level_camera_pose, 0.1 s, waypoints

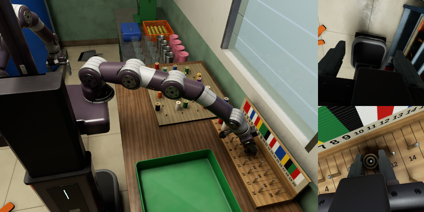R 459 794 604, 61 79 1, 2 0 -100, 29. L -564 807 1121, 0 100 0, 98 0 22, 94. Base. Camera 862, 3 68 73, 100 -5 0
R615698401561579501502500400029 L359702530500600500598500522094 B500500500

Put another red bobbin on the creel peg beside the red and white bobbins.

R615698401561579501502499400029
